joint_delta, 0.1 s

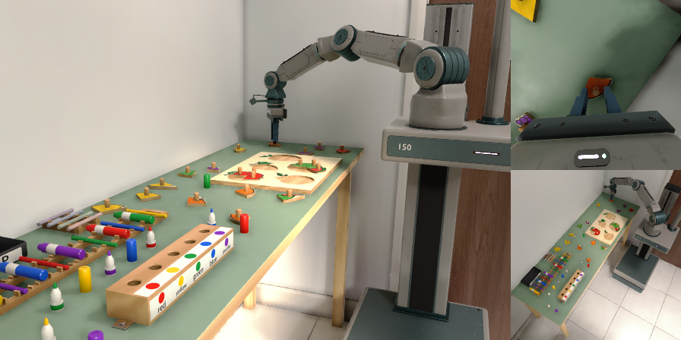R joints 129 74 26 49 -29 62 -47, -272 -609 34, 0 0 -100, -86 -50 0, 30. Torso joints 534. Base. Camera 1512 69 369, -89 -38 -24, -39 92 1

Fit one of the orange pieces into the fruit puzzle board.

R506514520496475498508500 T501 B500500500
